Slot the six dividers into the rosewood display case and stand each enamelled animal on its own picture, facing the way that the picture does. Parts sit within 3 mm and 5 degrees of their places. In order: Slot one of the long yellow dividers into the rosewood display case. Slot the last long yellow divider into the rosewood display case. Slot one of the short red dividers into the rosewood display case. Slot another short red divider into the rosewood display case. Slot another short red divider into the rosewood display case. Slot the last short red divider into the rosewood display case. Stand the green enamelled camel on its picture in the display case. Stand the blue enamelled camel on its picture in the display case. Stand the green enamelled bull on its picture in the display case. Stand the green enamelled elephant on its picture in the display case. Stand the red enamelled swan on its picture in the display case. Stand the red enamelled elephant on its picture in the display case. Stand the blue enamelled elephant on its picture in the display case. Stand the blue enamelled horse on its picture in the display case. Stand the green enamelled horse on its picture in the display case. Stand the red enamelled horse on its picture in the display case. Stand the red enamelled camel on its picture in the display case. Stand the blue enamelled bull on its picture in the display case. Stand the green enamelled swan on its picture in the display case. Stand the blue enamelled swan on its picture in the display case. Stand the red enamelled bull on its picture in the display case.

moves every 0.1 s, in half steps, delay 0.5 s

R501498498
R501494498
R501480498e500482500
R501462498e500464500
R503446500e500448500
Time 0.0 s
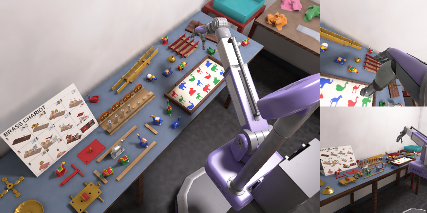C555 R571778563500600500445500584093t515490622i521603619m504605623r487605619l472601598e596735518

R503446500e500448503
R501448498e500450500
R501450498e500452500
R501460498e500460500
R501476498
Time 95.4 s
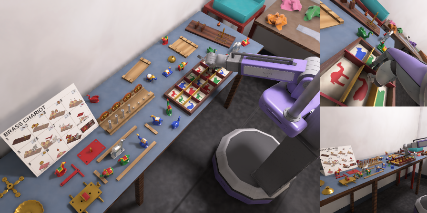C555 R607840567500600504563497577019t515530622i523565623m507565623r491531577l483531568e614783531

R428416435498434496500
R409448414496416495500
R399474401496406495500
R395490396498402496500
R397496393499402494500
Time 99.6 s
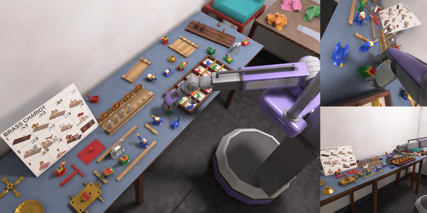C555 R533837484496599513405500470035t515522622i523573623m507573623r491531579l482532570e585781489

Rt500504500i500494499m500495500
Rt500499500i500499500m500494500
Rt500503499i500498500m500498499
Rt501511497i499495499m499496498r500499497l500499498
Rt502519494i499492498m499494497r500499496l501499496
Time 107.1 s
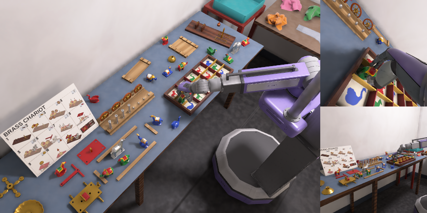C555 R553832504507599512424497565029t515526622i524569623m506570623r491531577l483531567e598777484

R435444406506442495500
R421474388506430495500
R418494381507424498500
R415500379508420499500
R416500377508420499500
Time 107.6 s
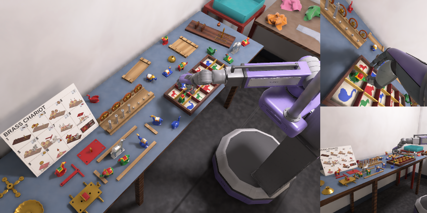C555 R549811499506599514417497555029t515526622i524569623m506570623r492531578l482532570e597760481

R416500377507420500500
R418500378508422503500
R418500381506422505500
R418500381506422505500
R424500390505428506500
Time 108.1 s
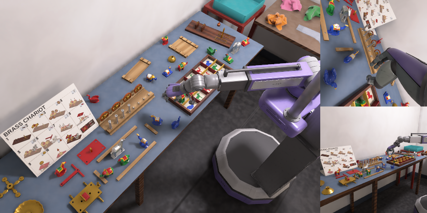C555 R528807470498597523400499494029t515526622i524569623m506570623r492531578l482532570e582757468

R431502401504434505500
R442508416501444506500
R460520443501460506500
R480536470500478503500
R494538491
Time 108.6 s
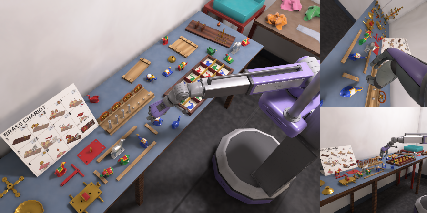C555 R507807440480595524425501433029t515526622i524569623m506570623r492531578l482532570e560758455

R501528498
hold
R502502501
hold
hold
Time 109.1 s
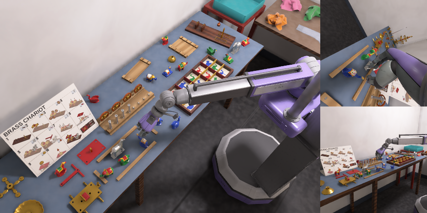C555 R497813427471594518448501414029t515526622i524569623m506570623r492531578l482532570e548763449

hold
R500512500500502500500t500496500i500504500m500503500
R499528502500504500500
R499546502t500497500
R499554502499502502500
R499560502499502502500
R502560501
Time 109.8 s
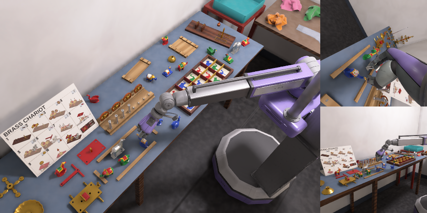C555 R497816427471594518448500415030t515525622i524570623m506571623r492531578l482532570e548765449

R502556501
R502546501
R502530501
R502514501
R502502501
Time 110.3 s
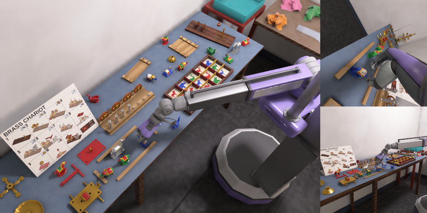C555 R497830427471594518446500416036t515522622i524573623m506573623r492531578l482532570e548778449

hold
hold
R504500501t500504500i500497500m500496500
R504504501t500505500i500496500m500495500
R504504501t500505500i500496500m500495500
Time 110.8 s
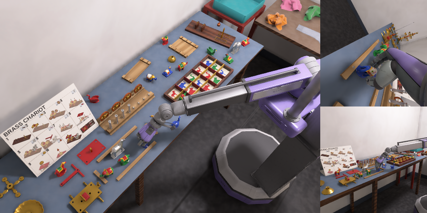C555 R497837427471594518446500416036t515522622i524573623m506573623r492531578l482532570e548784449

Rt500504500i500496500m500495500
Rt500504500i500496500m500495500
Rt500504500i500496500m500495500
Rt500504500i500495500m500495500
Rt500499500i500495500m500500499
Rt500501500i500498500m500498499
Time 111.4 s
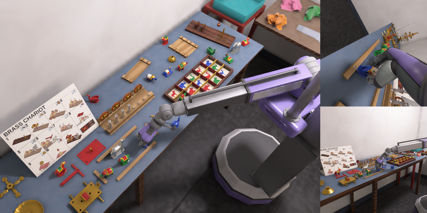C555 R497838427471594518446500416025t515528622i524568623m506567623r492531578l482532570e548785449

Rt501509497i499498499m500495498r500500499
Rt502516495i499495499m500492498r500499496l501499497
Rt502520493i499492498m500490496l501499496
Rr500499496l502499496
Ri499491498m499489496r500499496l502499496
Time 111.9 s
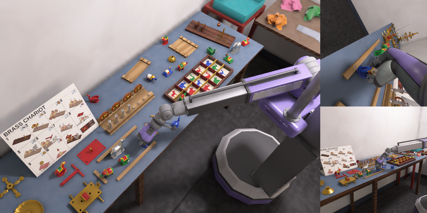C555 R497838427471594518446500416020t515528622i524563623m506564623r492531578l482532570e548785449

Ri499492498r500499496l501499496
Rl501499499
hold
Rm500490496
hold
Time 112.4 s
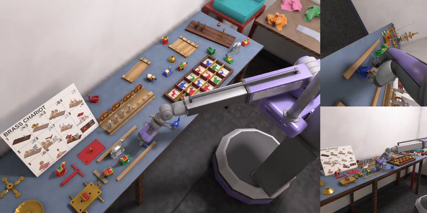C555 R497838427471594518446500416017t516531622i524563623m506563623r492530574l484531565e548785449

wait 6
R502484501
R502466501
R502444501
R502430501
R502416501
R502402504
R505386516500504500500
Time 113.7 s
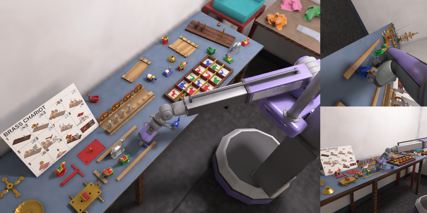C555 R497837427471594518446500416017t516531622i524562623m506562623r492529572l484530563e548783449

R515384538500506500500
R528412577500510500500
R539450613500514500500
R546482630500518500500
R551494637500520500500
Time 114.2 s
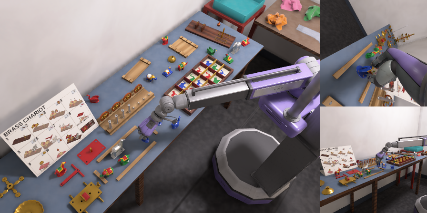C555 R497817428471594518446500416017t516531622i524562623m506562623r492529572l484530563e549763450

R556500637501518498500
R559502637501518498500
R561502634500518500500
R564502633500520500500
R566502630503520500500
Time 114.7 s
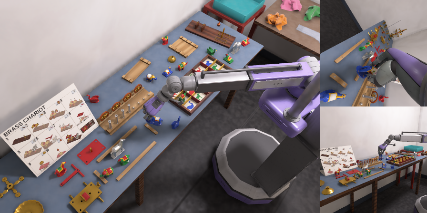C555 R506801451473594521437499423017t516531622i524562623m506562623r492529572l484530563e561753470

R568502631503518500500
R570502628500518500500
R573502627500518500500
R577502625501518498500
R578500624503518500500
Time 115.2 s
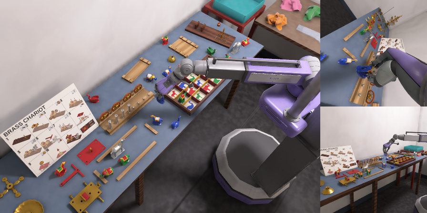C555 R521802485477594524425499434017t516531622i524562623m506562623r492529572l484530563e578754495

R581500623501518498500
R582502622501520498500
R583502620501518498500
R586502617503518500500
R588502616502518501500
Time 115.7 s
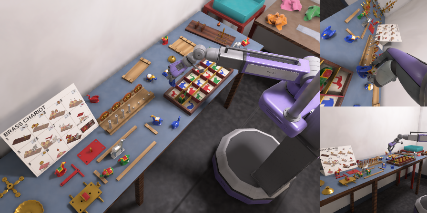C555 R539802517481594528416499446017t516531622i524562623m506562623r492529572l484530563e597754517

R590502615500520500500
R594502616501520498500
R595502611501518498500
R598502611501518498500
R597502608501518498500
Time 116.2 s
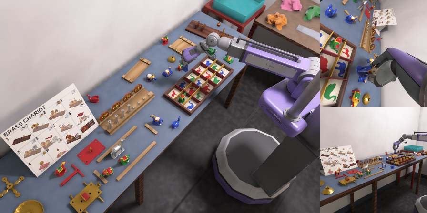C555 R560803547485594531408499460017t516531622i524562623m506562623r492529572l484530563e616755537

R600502607503520500500
R602502604503520500500
R605500604501520498500
R606500602501518498500
R607502601500518500500
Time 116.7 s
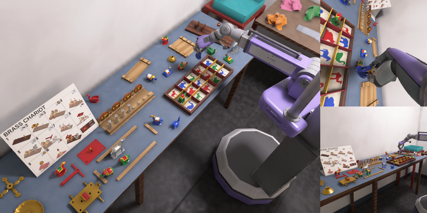C555 R583803576490594532403498475017t516531622i524562623m506562623r492529572l484530563e635755555

R608502596500520500500
R613502597501520498500
R612500594501520498500
R615502594501520498500
R614502591501520498500
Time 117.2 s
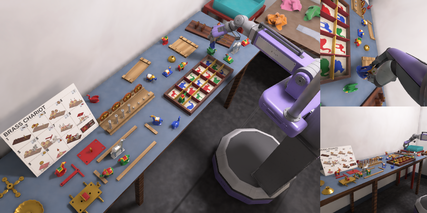C555 R609804602495594534400498491017t516531622i524562623m506562623r492529572l484530563e655756572

R617502590503520500500
R618500586503520500500
R618500583501520498500
R617502580501522498500
R610502573501520498500
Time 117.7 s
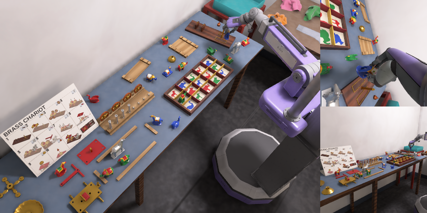C555 R637805626501594534400498508017t516531622i524562623m506562623r492529572l484530563e676757588

R592502560501516498500
R573500546501512498500
R552500533501510498500
R531498518
R514498508
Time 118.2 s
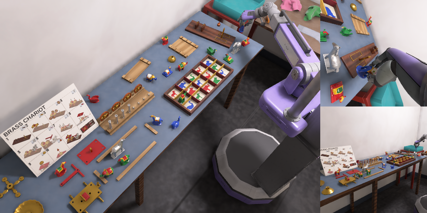C555 R667805647506594533403497525017t516531622i524562623m506562623r492529572l484530563e697757602

hold
hold
hold
hold
hold
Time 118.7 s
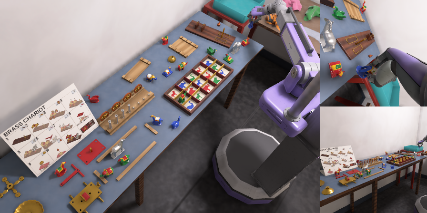C555 R682806656509594533406498533017t516531622i524562623m506562623r492529572l484530563e705757608

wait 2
R500500497 B500502500
B500507500
B500514500
B501522500
B501529500
B501536500
B501543500
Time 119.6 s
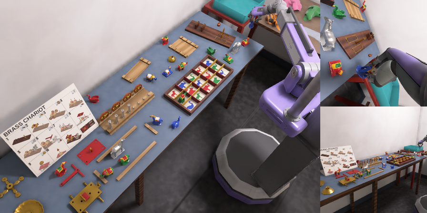C555 R682806656510594533406498533017t516531622i524562623m506562623r492529572l484530563e705757608

B501549500
B501555500
B501559501
B502563501
B502568500
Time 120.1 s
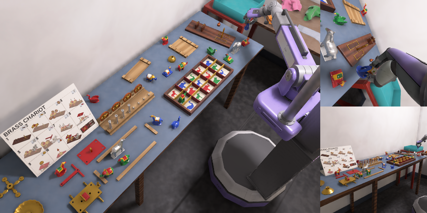C555 R669806648510594533406498533017t516531622i524562623m506562623r492529572l484530563e690758599

B502571500
B501572500
B502574500
B502574500
B502573501
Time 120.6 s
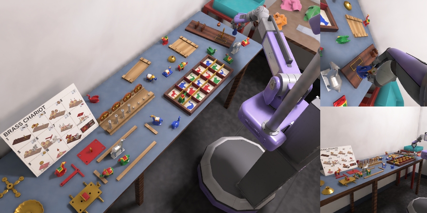C555 R642806631510594533406498533017t516531622i524562623m506562623r492529572l484530563e662758582

B501571501
B501569500
B502566500
B502562500
R502498501 B501558500
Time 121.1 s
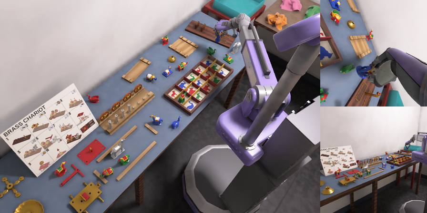C555 R609806611510594533406498533017t516531622i524562623m506562623r492529572l484530563e629758561

B501554500
B501548500
B501541500
B501535500
B501528501
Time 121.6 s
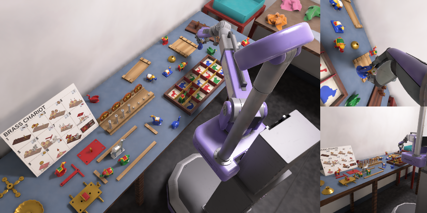C555 R579806592510594533406498533017t516531622i524562623m506562623r492529572l484530563e600757543

B500521500
B500513500
hold
hold
hold
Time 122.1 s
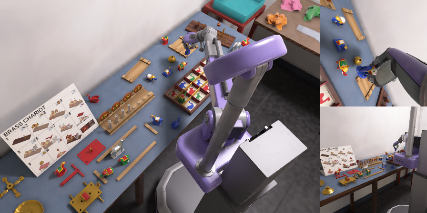C555 R559806580510594533406498533017t516531622i524562623m506562623r492529572l484530563e582757531

hold
hold
R515498496500502500500
R535496493500506500500
R568492485500510500500
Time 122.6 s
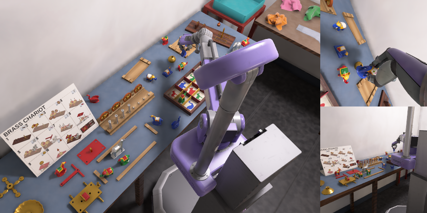C555 R556806577510594533406498533017t516531622i524562623m506562623r492529572l484530563e579757530

R595490478500514500500
R620490474500518500500
R634488472500520500500
R643488470500522500500
R646488470500522500500
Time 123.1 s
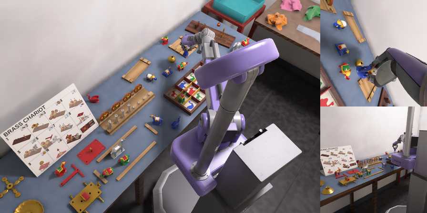C555 R562805576511594533407498536017t516531622i524562623m506562623r492529572l484530563e584757528

R643488470500522500500
R639490473501520498500
R620502474500518497500
R594518480500514497500
R553534489498510499500
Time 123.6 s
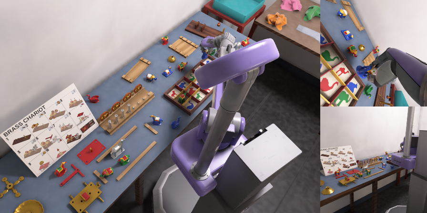C555 R592803570515594531414497550017t516531622i524562623m506562623r492529572l484530563e603755520

R520546497
R503548500
R498544499
R498528499
R500514500
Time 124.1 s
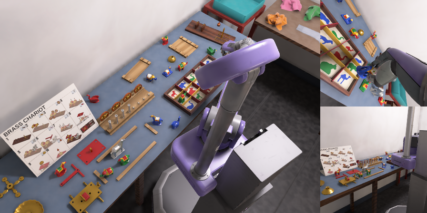C555 R623805564519594528422497563017t516531622i524562623m506562623r492529572l484530563e627757511

hold
hold
R498498499
hold
hold
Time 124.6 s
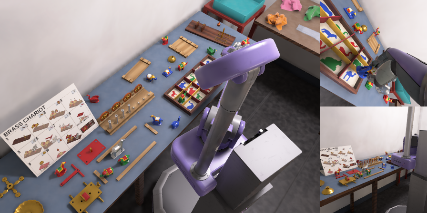C555 R623815564520594528423497563017t516531622i524562623m506562623r492529572l484530563e627765512

R501510498503500500500
R505526496504500498500
R505550496504502498500
R505566496504502498500
R502574497
R501566498
R498552499
R498534499
